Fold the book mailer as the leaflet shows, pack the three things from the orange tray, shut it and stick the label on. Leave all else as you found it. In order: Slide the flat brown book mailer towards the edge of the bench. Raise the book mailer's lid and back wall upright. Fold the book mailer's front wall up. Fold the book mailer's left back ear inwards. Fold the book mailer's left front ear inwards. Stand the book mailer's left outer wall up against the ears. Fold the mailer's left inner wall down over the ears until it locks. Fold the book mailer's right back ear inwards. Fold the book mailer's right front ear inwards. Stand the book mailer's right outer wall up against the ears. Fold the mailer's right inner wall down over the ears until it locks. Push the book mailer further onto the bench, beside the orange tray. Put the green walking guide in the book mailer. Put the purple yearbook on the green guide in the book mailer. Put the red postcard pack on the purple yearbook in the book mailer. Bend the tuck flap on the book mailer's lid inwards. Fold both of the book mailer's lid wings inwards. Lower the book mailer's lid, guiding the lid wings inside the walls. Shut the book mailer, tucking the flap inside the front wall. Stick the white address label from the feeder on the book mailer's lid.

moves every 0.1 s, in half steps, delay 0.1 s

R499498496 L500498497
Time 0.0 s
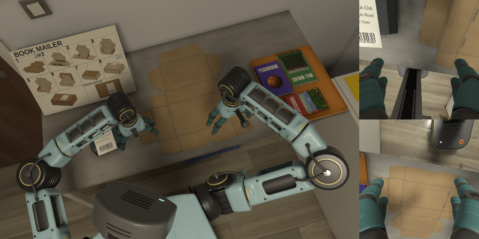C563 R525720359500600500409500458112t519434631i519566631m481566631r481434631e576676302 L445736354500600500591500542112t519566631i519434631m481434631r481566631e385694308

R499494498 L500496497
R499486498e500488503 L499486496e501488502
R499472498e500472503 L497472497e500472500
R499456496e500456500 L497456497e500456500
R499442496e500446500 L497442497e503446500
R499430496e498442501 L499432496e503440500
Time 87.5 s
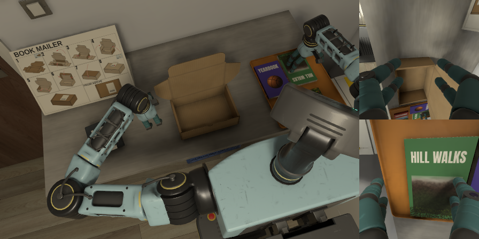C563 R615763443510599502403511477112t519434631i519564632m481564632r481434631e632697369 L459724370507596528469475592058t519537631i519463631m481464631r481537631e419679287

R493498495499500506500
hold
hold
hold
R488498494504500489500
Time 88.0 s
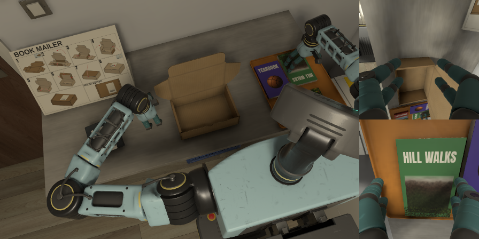C563 R613762443505600502403505476112t519434631i519566631m481566631r481434631e632698369 L459724370507596528469475592058t519537631i519463631m481464631r481537631e419679287

R478500492506500479500
R478506492505500481500
R485512494503500487500
R495512497
hold
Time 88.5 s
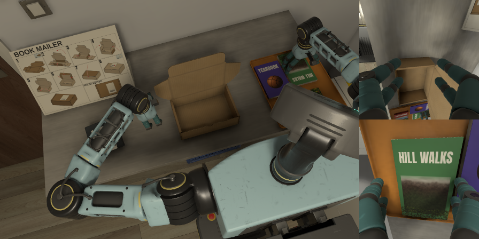C563 R611763442514599504404515477112t519434631i519566631m481566631r481434631e631698369 L459724370507596528469475592058t519537631i519463631m481464631r481537631e419679287

hold
hold
R504506499
R507510499499500498500
R514510501
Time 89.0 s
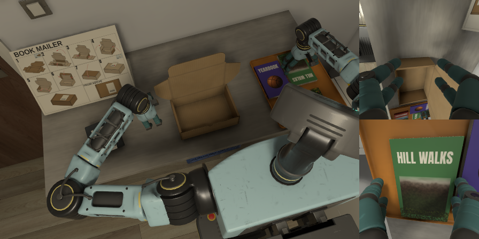C563 R610764442515599504404515477112t519434631i519566631m481567631r481434631e630699369 L459724370507596528469475592058t519537631i519463631m481464631r481537631e419679287

R520508502
R524508504
R527506504i500496502m500495502
Ri500494503
Ri500492504m500491503
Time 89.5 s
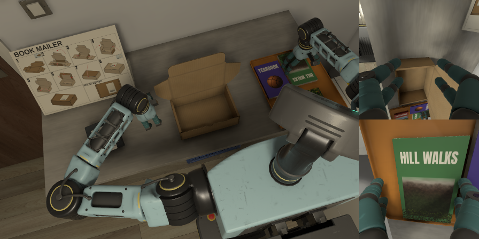C563 R613765443514599503404514476112t519434631i519571629m481572629r481434631e630698369 L458725370507596528469475592058t519537631i519463631m481464631r481537631e419679287

R506500498500500503500i500491504m500490504
R497494497498500510500i500490504m500489504
R497494497498500510500i500490504m500490504
Ri500492503m500492503
hold
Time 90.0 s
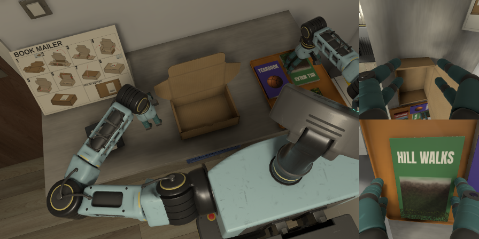C563 R613764443510600502403510476112t519434631i519565632m481564632r481434631e631698369 L459724370507596528469475592058t519537631i519463631m481464631r481537631e419679287

Ri500498500m500501500
Rm500504499
Ri500504498m500505498
R499500498i500505498
R495500497499500506500
